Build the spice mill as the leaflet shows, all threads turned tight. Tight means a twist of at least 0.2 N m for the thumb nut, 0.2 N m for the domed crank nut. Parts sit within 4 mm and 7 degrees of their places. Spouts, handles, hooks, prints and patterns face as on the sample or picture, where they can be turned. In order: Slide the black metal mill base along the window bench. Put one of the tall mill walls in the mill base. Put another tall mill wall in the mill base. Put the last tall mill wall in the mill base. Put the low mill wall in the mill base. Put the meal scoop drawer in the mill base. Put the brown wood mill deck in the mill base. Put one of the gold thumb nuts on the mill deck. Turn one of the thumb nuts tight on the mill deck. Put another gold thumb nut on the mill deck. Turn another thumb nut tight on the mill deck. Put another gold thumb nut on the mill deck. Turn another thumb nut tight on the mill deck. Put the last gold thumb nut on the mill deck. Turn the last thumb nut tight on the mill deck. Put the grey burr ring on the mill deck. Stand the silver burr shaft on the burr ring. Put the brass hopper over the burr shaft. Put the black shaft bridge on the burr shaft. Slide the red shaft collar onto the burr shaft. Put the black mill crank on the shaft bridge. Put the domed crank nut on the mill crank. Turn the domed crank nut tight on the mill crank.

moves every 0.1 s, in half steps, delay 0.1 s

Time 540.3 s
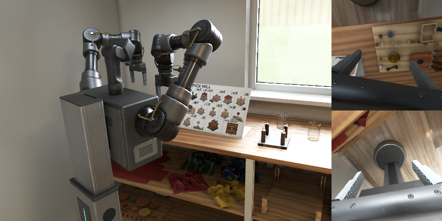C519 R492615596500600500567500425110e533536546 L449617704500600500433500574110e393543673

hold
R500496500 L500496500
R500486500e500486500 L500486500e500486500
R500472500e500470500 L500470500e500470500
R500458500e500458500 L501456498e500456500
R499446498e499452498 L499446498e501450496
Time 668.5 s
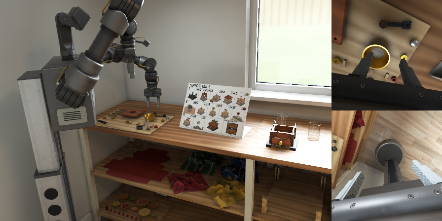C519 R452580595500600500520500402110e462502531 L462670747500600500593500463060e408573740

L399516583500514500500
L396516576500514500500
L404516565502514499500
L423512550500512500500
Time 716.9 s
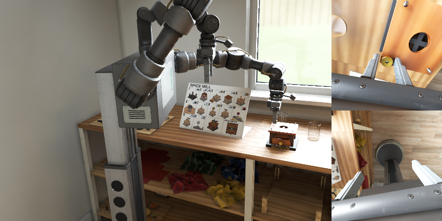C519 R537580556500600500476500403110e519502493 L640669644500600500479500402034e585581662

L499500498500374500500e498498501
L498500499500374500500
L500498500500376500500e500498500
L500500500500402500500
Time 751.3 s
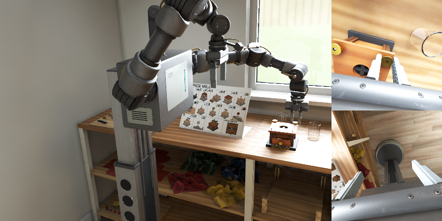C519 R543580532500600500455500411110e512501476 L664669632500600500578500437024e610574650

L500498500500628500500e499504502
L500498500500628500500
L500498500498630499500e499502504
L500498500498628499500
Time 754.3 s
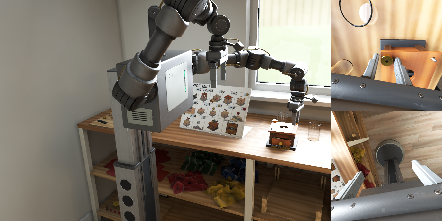C519 R543580532500600500455500411110e511501476 L664669632500600500454500411034e610579651

L501498498500372500500e500500500
L498500499500372500500e502496501
L498500499502372501500
L498500499502372501500e501496496
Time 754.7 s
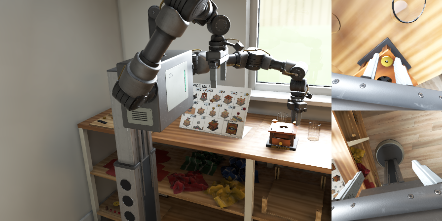C519 R543579532500600500455500411110e512501476 L664669632500600500538500407034e610579651

L500500500500372500500
L501498498500374500500e502498499
L500498500500372500500e502496499
L501498498500370500500
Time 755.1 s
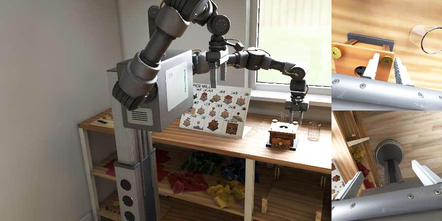C519 R543580532500600500455500411110e512501476 L664669632500600500595500468034e610579651

L500498500500370500500e498500501
L499500502500372500500e499496502
L498500499500374500500
L498500499502372501500e499500498
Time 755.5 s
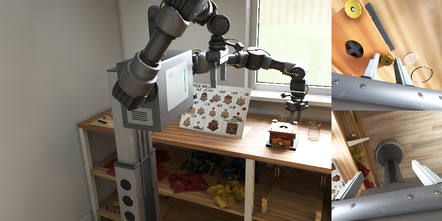C519 R543580532500600500455500411110e512501476 L664669632500600500585500552034e610579651

L500500500500370500500e500498500
L500498500500372500500
L500498500500370500500e500500500
L498500499500370500500
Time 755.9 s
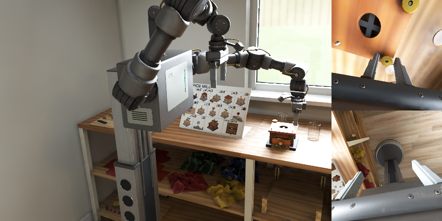C519 R543580532500600500455500411110e512501476 L664668632500600500515500599034e610579651

L500500500500380500500
L500500500500420500500
hold
hold
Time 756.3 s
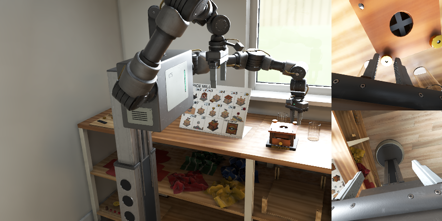C519 R543580532500600500455500411110e512501476 L664668632500600500450500586034e610581651

hold
L498500499500500500466
hold
hold
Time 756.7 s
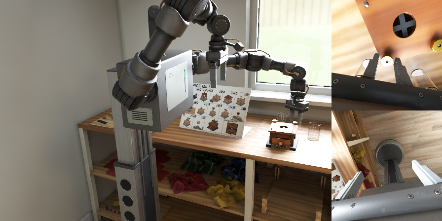C519 R543580532500600500455500411110e512501476 L664669632500600500449500586026e609581651

L500500500
L500500500500508500500
L500500500500548500500e502488499
L500500500500594500500
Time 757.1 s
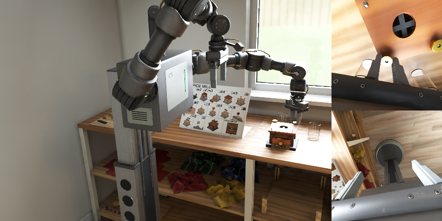C519 R543580532500600500455500411110e512501476 L664669632500600500458500591025e610581651

L500500500500622500500
L500500500500630500500
L500500500500628500500e503476497
L500500500500628500500
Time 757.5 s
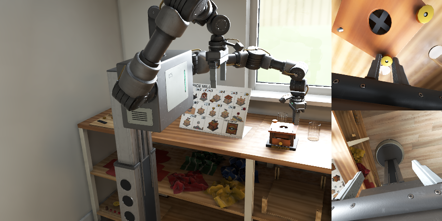C519 R543580532500600500455500411110e512501476 L664669632500600500530500595025e610577651

L500500500500626500500
L500500500500628500500
L500500500500630500500e501494498
L500500500500630500500
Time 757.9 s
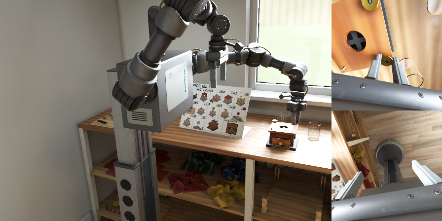C519 R543580532500600500455500411110e512501476 L664669632500600500592500539025e610574650

L500500500500628500500e500502500
L500500500500628500500e501506502
L500500500500628500500
L500500500500630500500e500502500
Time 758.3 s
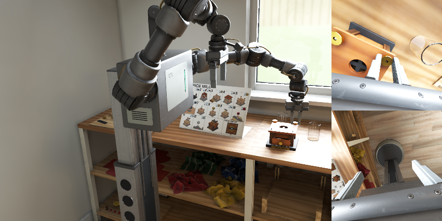C519 R543580532500600500455500411110e512501476 L664669632500600500589500455025e610574650

L500500500500628500500
L500500500500628500500e499508502
L498500499500628500500
L498500499500628500500e500500500
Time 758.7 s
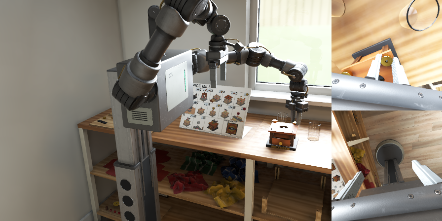C519 R543580532500600500455500411110e512501476 L664669632500600500523500403025e610574650

Re498498501 L498500499500630500500e501502498
L498500499499630502500
L500500500500630500500e500502500
L500500500500630500500e500500500
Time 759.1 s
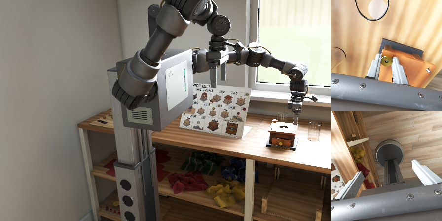C519 R543580532500600500455500411110e511501476 L664669632500600500432500426025e610574650

L500500500500628500500e501504502
L500500500500628500500
L500500500500630500500
L500500500500622500500
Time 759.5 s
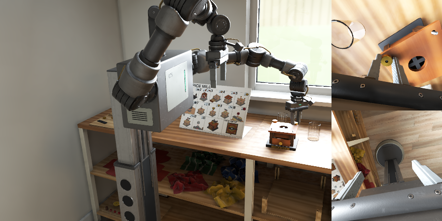C519 R543580532500600500455500411110e511501476 L664669632500600500400500493025e610573650

L500500500500582500500
hold
L500500500500508500500
hold
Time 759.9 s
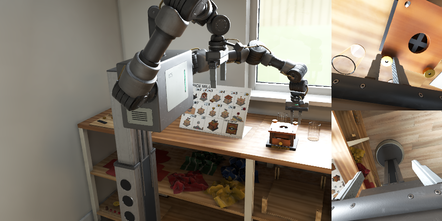C519 R543580532500600500455500411110e511501476 L664669632500600500408500539025e610571649

hold
L500500500500500500510
hold
hold
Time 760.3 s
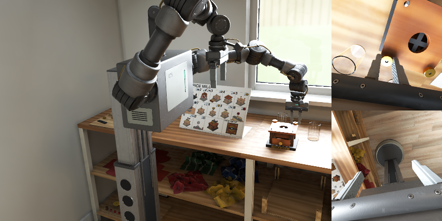C519 R543580532500600500455500411110e511501476 L664669632500600500408500539035e610571649

hold
L500500500500476500500
L500500500500434500500
L498500499500398500500
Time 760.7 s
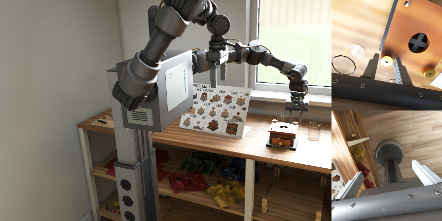C519 R543580532500600500455500411110e511501476 L664669632500600500405500530035e610572649

L498500499500384500500
L500500500500384500500
L499500502500384500500
L500500500500382500500
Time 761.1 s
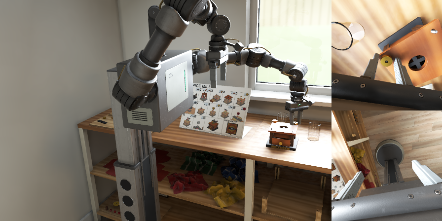C519 R543580532500600500455500411110e511501476 L664669632500600500410500456035e610576651

L500498500500382500500
L500500500500382500500
L500500500500382500500e502508501
L498500499500384500500
